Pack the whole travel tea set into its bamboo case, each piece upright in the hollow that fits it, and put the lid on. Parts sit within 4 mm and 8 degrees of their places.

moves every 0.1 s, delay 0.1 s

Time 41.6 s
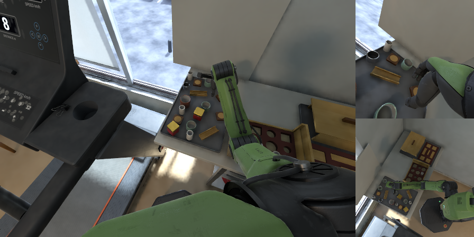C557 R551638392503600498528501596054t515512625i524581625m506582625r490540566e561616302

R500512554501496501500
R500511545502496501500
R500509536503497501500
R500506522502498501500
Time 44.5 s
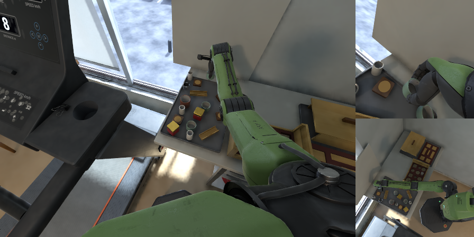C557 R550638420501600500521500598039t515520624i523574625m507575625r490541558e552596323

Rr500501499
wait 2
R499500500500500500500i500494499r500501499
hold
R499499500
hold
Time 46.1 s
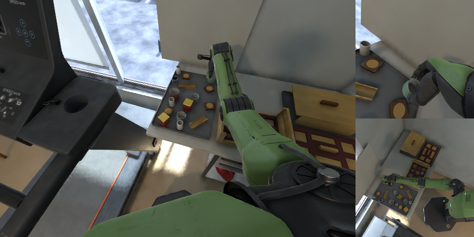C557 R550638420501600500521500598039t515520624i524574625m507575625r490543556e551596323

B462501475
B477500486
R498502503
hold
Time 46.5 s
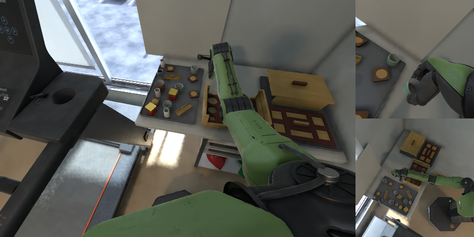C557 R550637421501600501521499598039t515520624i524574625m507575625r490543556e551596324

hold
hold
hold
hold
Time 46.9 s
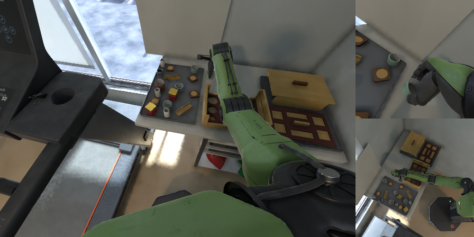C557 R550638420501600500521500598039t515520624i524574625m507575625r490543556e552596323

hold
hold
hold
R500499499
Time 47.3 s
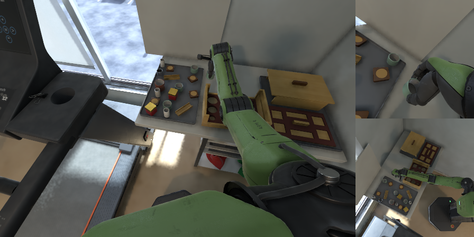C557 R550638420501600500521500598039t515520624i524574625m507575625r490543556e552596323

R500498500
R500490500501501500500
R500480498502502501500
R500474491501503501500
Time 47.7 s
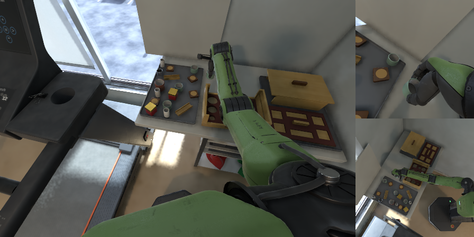C557 R550636420501600501521499598039t515520624i524574625m507575625r490543556e552596323

R499474482500503500500
R499479468499504500500
R499486455498505500500
R499494445498505500500
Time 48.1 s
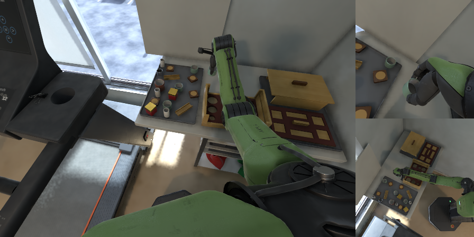C557 R550626413500600502526498597039t515520624i524574625m507575625r490543556e555601319

R499499439499505499500
R498503437
R498505439500503499500
R498511448
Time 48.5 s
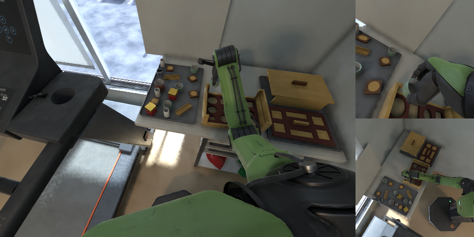C557 R550625389501600501532499595039t515520624i524574625m507575625r490543556e562614304

R499519459
R499530475498499500500
R499537488498498501500
R499537496499498501500
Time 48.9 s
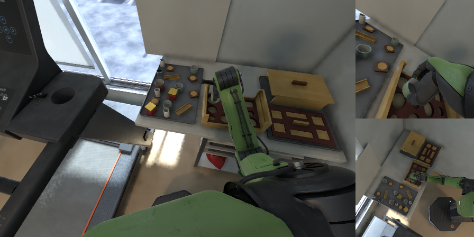C557 R550632372501600501533499594039t515520624i524574625m507575625r490543556e567622290

R499532498500498501500
R499519499
R500507500
R500500501500500500500
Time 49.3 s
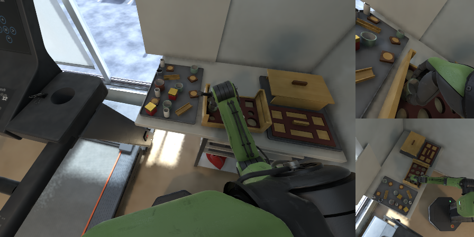C557 R550645370500600500531500595039t515520624i524574625m507575625r490543556e568625283

hold
hold
R499502499500497499500
R498504498500495498500
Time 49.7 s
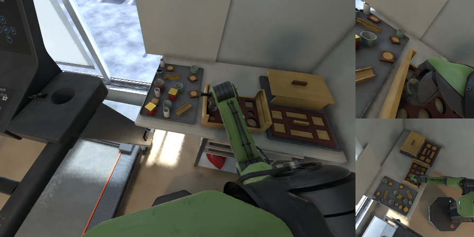C557 R550645370500600500531500595039t515520624i524574625m507575625r490543556e568625283

R499505498500496498500
R500505499
R501506500
R502506501
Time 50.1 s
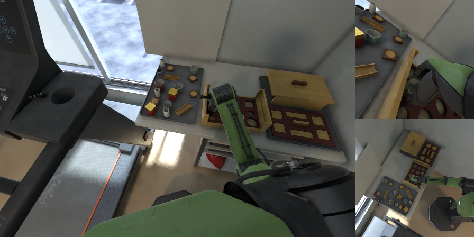C557 R549647370502600500526499597039t515520624i524574625m507575625r490543556e568626282

R501507500500499500500
R499507499
R499505499
hold
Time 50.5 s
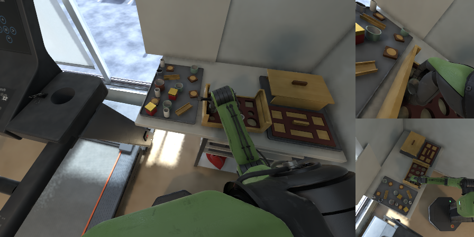C557 R550650370503600500525499597039t515520624i524574625m507575625r490543556e568626280

hold
Rt500511498i499495499m500494499
R500500500500499500500t500504500i500498500m500498500
Rt500499500i500501500m500501500
R500498500500500500500t500498500i500502500m500502500
R500488500500501500500t500497500i500503500m500503500
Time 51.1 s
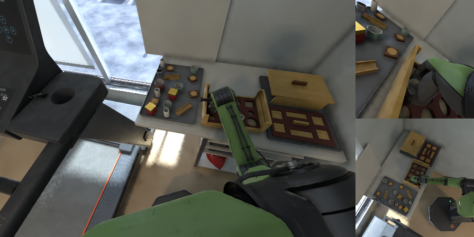C557 R550651370503600500525499597041t515519625i524574626m507576625r490543556e568626280

R499475501500502499500t500496500i500504500m500504500
R498464501500501499500m500502500
R495459503501499498500r500498504
R486465508501496499500r500497506
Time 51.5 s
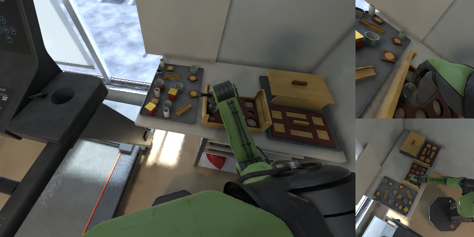C557 R549642370503600501526499596049t515515625i524579625m507580625r490543556e568625284

R474475515500492501500t500496500i499504500m500503500r500498507
R459488524499487503500t500493500i499507500m500506500r500500506
R448498531499483503500r500500504
R443504536499481502500i500503500
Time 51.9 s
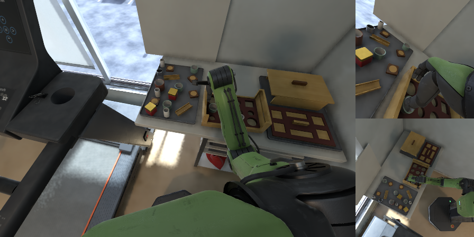C557 R542631374503600501518498598054t515512625i524581626m507582625r490540563e558623294

R442506537499481501500r500500501
R442506537499481501500
R441507536500482500500
R440507536500483500500
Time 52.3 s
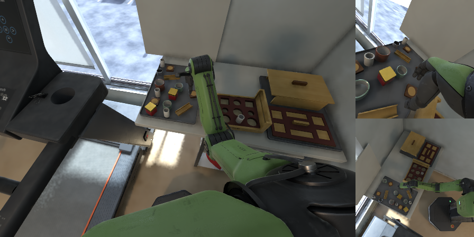C557 R515633391500600499488501599063t515508625i524586626m507586625r490540566e539616304

R441507534500485500500
R446507529500488501500
R452508525501490501500
R460510520502492501500
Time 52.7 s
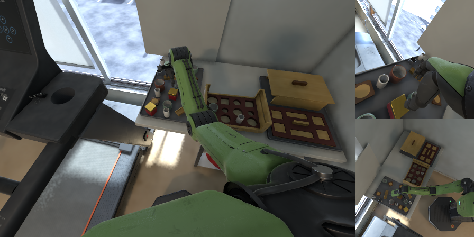C557 R492635404501600498466502594063t515508625i524586626m507586625r490540566e524602315

R468514515502495501500
R479513509502497501500
R490507504
hold
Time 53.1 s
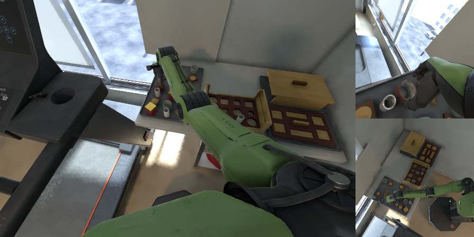C557 R478640411500600500458500591063t515508625i524586626m507586625r490540566e517589322

R501501500
hold
hold
hold
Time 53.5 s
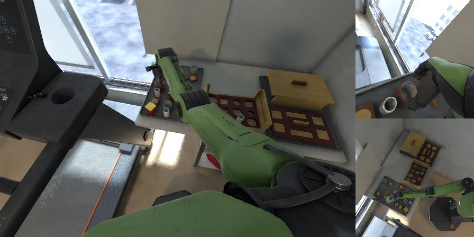C557 R477640411500600500458500591063t515508625i524586626m507586625r490540566e517588322

hold
hold
R501500500
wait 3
R500504499
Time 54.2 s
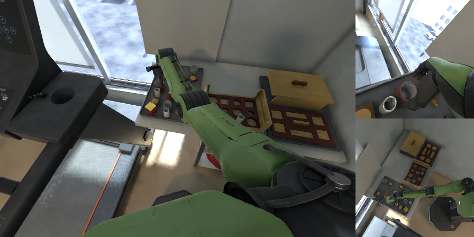C557 R477641411500600500458500591063t515508625i524586626m507586625r490540566e517589322

R501509499
R501513499
R500513499t500503500i500496500m500496500
R500512500500500500500t500504500i500495500m500495500
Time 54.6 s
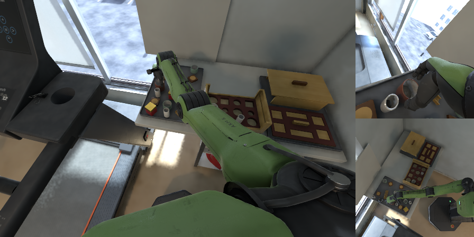C557 R478645411500600500458500591063t515508625i524586626m507586625r490540566e517589322

R500510500t500504500m500495500
R500506500t500504500i500495500m500495500
R500503500t500504500i500495500m500495500
Rt500504500i500495500m500495500
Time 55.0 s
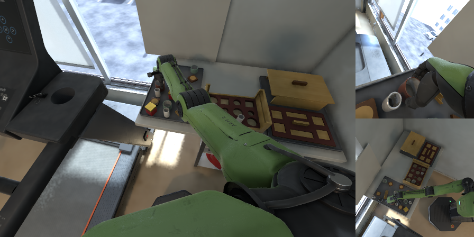C557 R478648411500600500458500591052t515512625i524579626m507579625r490540566e517588322

Rt500502500i500499500m500499500
Rt500510499i500497499m499497499r500500498
Rt501517498i499494499m499494498r500500497
R500499500t501518497i499492499m500492498r500500497
R500488500t501518497i499490499m500490498r500500497
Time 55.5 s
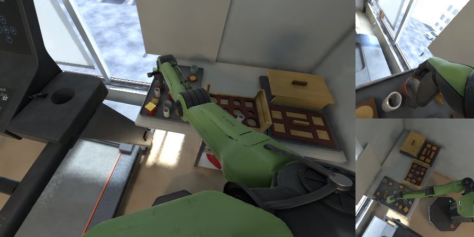C557 R478648411500600500458500591050t515513625i524578625m506578625r490540565e517588323

R501476500r500500497
R508467498500501500500r500500497
R518464495499503500500r500501497
R534469491499507500500
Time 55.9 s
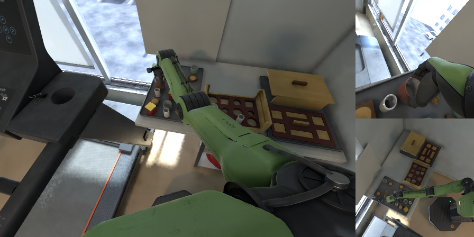C557 R479640410500600500459500591048t515514624i524577625m506577625r490540560e518591321

R548475487499511500500r500501498
R558482483499514500500
R562484481499516500500r500501498
R563486479499518500500
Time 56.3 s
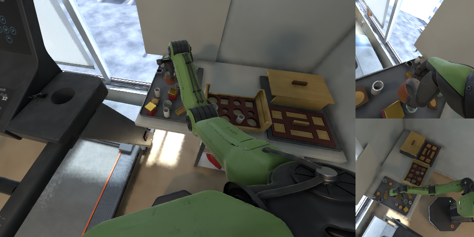C557 R497629405500600499472500596048t515514624i524577625m506577625r490542557e526602316

R564487478500520500500
R564487477500521500500
R564487476500522499500
R562489477501522499500
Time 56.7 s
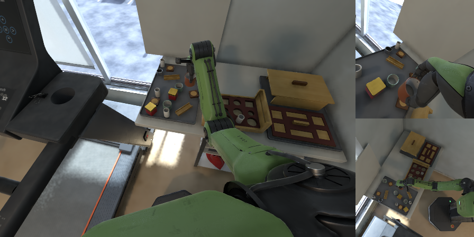C557 R523623397499600500499500600048t515514624i524577625m506577625r490542556e542611311

R559493479501521498500
R550502484500517497500
R537513489500512498500
R522529494499507499500
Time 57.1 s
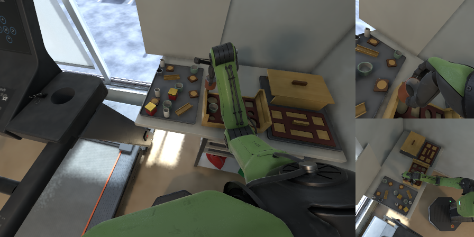C557 R546621388501600501528499596048t515514624i524577625m506577625r490542556e559614306

R510540497499504501500
R503541499
R501536500500499501500
R500521500
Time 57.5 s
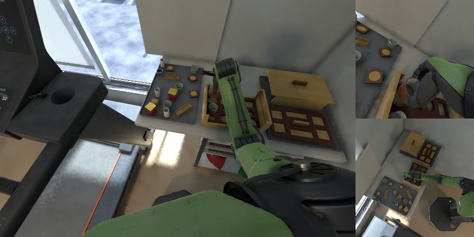C557 R552635386501600500534500594048t515514624i524577625m506577625r490542556e564618299

hold
R500500500
hold
hold
R499504499500499500500
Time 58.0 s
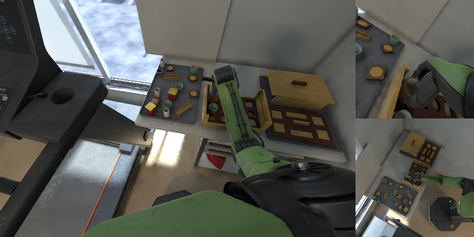C557 R552641387501600500533500594048t515514624i524577625m506577625r490542556e564619297

R499508498500498499500
R500509499
R501506501
R500507501
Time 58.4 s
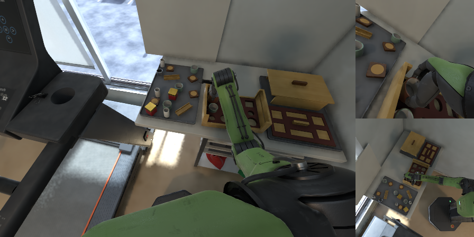C557 R552644386501600500532500595048t515514624i524577625m506577625r490542556e564620296

R499507500500499500500t500518498r500501500
R499505499
hold
hold
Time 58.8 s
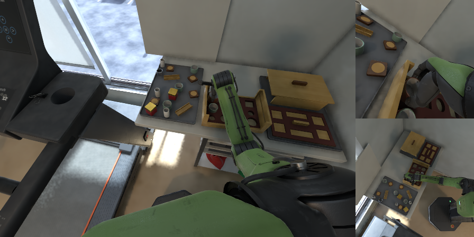C557 R552646387501600500531500595048t515514625i524577625m506577625r490543556e564620295

Rt500509499i499495500m500495499
Rt501500500i500499500m500499500
Rt500498500i500501500m500501500
R500498500t500498500i500503500m500503500
R500488500t500497500i500504500m500504500
R499477500500501499500t500496500i500505500m500505500r500499502
R497469501500500499500t500498500r500498506
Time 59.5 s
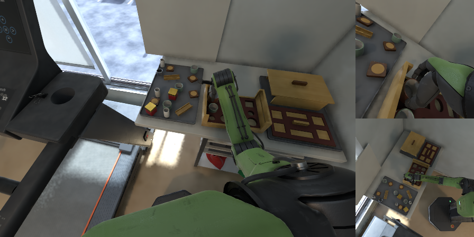C557 R552643386502600500531500595056t515510625i524581626m506581626r490543556e564620295

R492466504501498499500r500497507
R481473509500494500500t500501500r500498506
R469485514500490502500t500503500i500498500m500498500r500499505
R456497522499486502500t500505500r500500502
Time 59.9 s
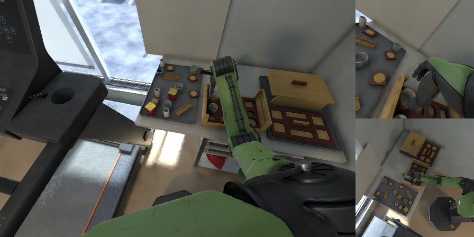C557 R547631389502600500526499597060t515509625i524584626m506584626r490540564e561617301

R447506527499482502500t500502500r500500501
R442510530499481501500t500505500i500497500m500497500
R442513530500481501500t500499500i500500499m500500499
R445516527501482500500t500499500i500501500m500501500
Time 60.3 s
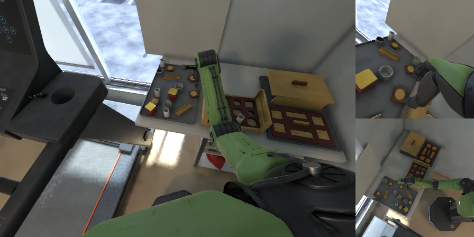C557 R525634400500600499501501600052t515514625i524580626m506581626r490540566e546613309

R450521523502485500500
R464524516502490500500
R478524510501494500500
R490516504500497500500
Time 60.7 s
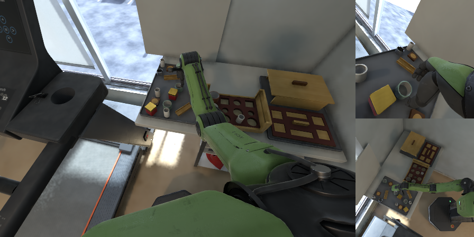C557 R507642408500600500482500598055t515512625i524582626m506582626r490540566e533606315

hold
hold
hold
R500500500
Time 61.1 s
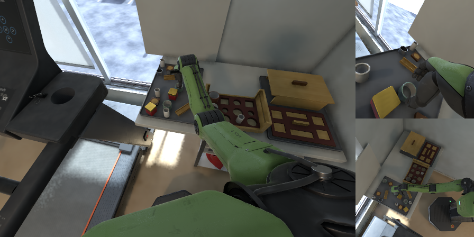C557 R505645409500600500480500598055t515512625i524582626m506582626r490540566e531604315

hold
R500501500
R500504501
R500508501
R500512501
R500514500t500504500i500496500m500496500
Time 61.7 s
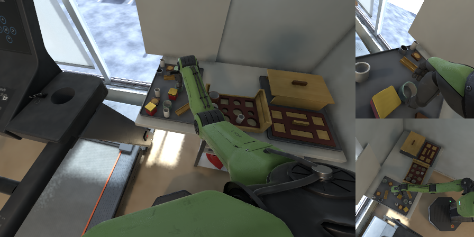C557 R505647409500600500480500598055t515512625i524582626m506582626r490540566e531604316

R500513500t500505500i500495500m500495500
R500510500i500495500m500495500
R500506500t500504500i500495500m500495500
Rt500504500i500494500m500495500
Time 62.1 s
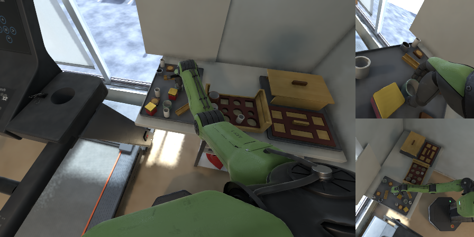C557 R505652409500600500480500598047t515516625i524578626m506578626r490540566e531605315

Rt500504500i500494500m500495500
Rt500503499i500499499m500499499
Rt501509498i499497499m500497498r500501498
Rt501515497i499495499m500495498r500500497
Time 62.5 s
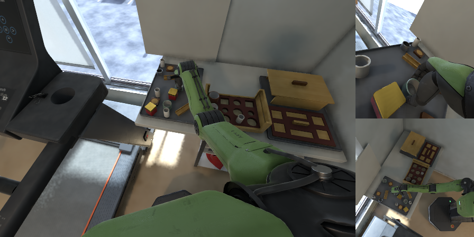C557 R505653409500600500480500598042t515517625i524574626m506574626r490540566e531605315

R500498500i499493499m500493498r500500497
R500488500t500514498i499492499m500492499r500500497
R500476500r500500497
R500461500501501501500r500500497
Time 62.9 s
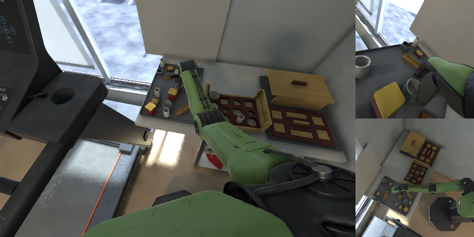C557 R505651409500600500480500598040t515519624i524574625m506574625r490540562e531605315

R501451499502502501500m500493498r500501497
R505453495501503501500
R512463490500504501500r500501498
R524475480499507500500
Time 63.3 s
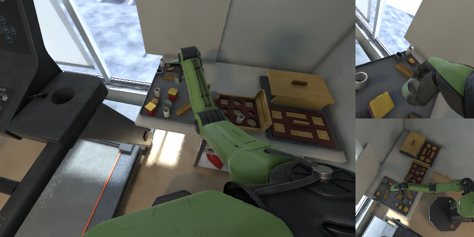C557 R506633408499600502482498598040t515519624i524573625m506574625r490541558e532604316

R535484471498510500500t501515497r500501498
R543492463498513500500
R547497458498516500500
R549500456498518500500
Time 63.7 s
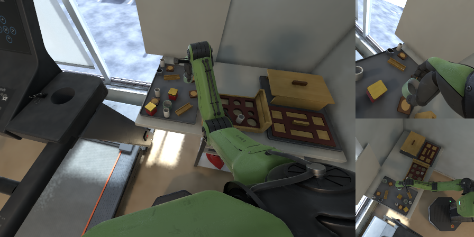C557 R519625397498600501496499600040t515519624i524573625m506574625r490542556e540611311

R549500455499520500500
R548501454499521500500
R548501453499522499500
R548502454500523499500
